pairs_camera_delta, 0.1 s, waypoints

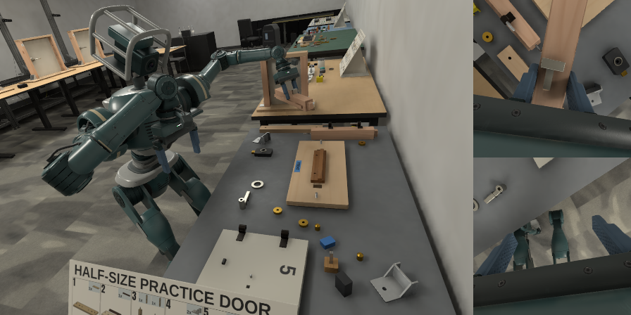R -155 3 805, 14 87 48, -59 46 -66, 110. L 266 -297 1346, 32 94 7, -91 33 -23, 40. Base. Camera 1378, -14 -87 -48

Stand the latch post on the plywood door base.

R: position x=+0 y=+0 z=+0 | L: position x=-6 y=+5 z=-65 rotation rx=+5.7 ry=+17.5 rz=-5.1 grip=-10 | base forward=+0 left=+0 turn_left=+0.0
